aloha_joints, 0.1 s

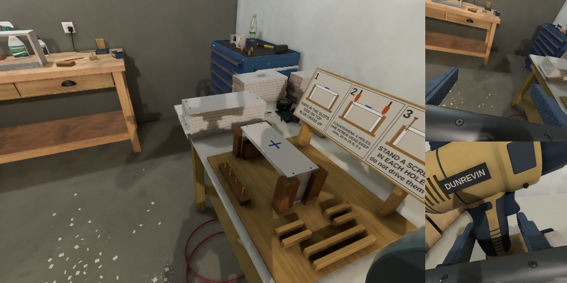R joints -5 56 31 49 -17 -9 -105, 338 -906 100, 52 -84 -17, -86 -50 -12, 61. L joints 19 47 19 142 -128 82 24, 445 301 344, 94 -19 -30, -19 -98 3, 110. Torso joints 388. Base. Head -22 36. Camera 111 -33 512, 76 -30 -58, -37 -93 0
[0.337, 0.827, 0.324, 2.475, -2.230, 1.429, 0.412, 1.00, -0.091, 0.986, 0.534, 0.847, -0.293, -0.158, -1.832, 0.56, 0.388, 0.000, 0.000, 0.000, -0.379, 0.620]

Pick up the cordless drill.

[0.338, 0.827, 0.324, 2.475, -2.230, 1.429, 0.412, 1.00, -0.091, 0.986, 0.534, 0.847, -0.293, -0.157, -1.832, 0.19, 0.388, 0.000, 0.000, 0.000, -0.379, 0.621]
